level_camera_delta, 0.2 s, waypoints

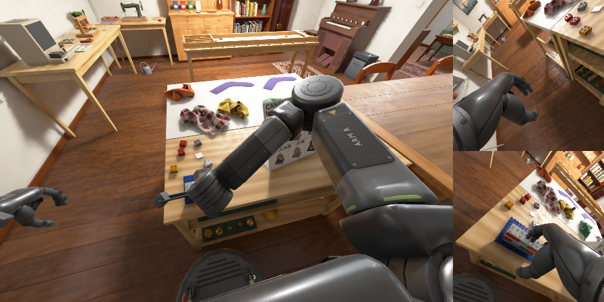R -71 479 230, -2 100 -2, -23 2 97, 70, tips 15 4 124, 24 89 125, 6 89 126, -10 41 66, -22 39 60. L -496 455 155, 0 100 0, 14 0 -99, 42, tips 15 -18 124, 24 -75 125, 7 -75 126, -10 -41 66, -21 -39 60. Base. Head -13 46. Camera 586, 1 75 66, 100 -1 0

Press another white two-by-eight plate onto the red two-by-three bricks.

R501502500500500499501t500499500i500500500m500500501r499500500l500500500 L500500500500500500500t500500500i500499500m500500500r500500500l500500500 B500500500
